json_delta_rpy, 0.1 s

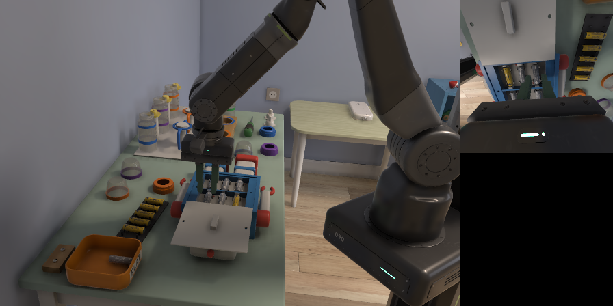R 381 -300 102, 0 0 -100, 78 -63 0, 21. Base. Camera 776 386 585, -49 -75 -45, -85 53 4

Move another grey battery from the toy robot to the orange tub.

{"arm": {"position": {"x": 0.0, "y": 0.0, "z": -8.1}}}
